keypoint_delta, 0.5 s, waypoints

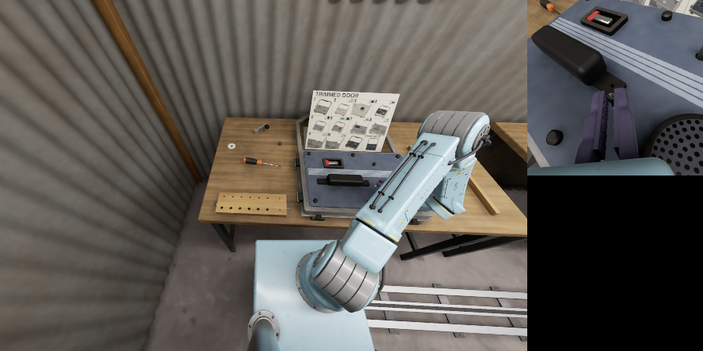R 492 618 394, -63 37 68, 73 0 68, 8. Base. Head 0 55. Camera 741, 0 82 57, 100 0 0

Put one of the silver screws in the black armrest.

R471502521508501507496499497 B500500500 E499499
